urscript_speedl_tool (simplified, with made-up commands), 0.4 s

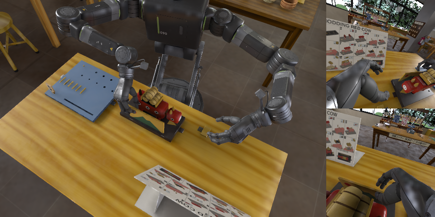R -113 802 530, 36 91 -21, -56 3 -83, 14, tips 15 32 124, 24 61 125, 7 61 125, -10 40 62, -22 40 57. L 204 746 409, -69 60 41, 50 -2 87, 58, tips 15 -10 124, 24 -83 125, 6 -83 125, -10 -40 66, -22 -39 60. Base. Camera 900, 1 83 55, 100 -1 0

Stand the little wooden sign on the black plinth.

right: speedl(in_tool([0.000, 0.001, -0.024, 0.00, 0.00, 0.00]), a=5)
right: rq_move(219)
right: set_thumb([0.000, 0.000, 0.000])
right: set_index([-0.002, 0.002, 0.000])
right: set_middle([0.000, 0.000, 0.000])
right: set_ring([0.000, 0.002, 0.004])
right: set_little([0.001, -0.002, 0.006])
left: speedl(in_tool([0.000, 0.000, 0.000, 0.00, 0.00, 0.00]), a=5)
left: rq_move(101)
left: set_thumb([0.000, 0.000, 0.000])
left: set_index([0.000, 0.000, 0.000])
left: set_middle([0.000, 0.000, 0.000])
left: set_ring([0.000, 0.000, 0.000])
left: set_little([0.000, 0.000, 0.000])
set_base([0.000, 0.000, 0.000])
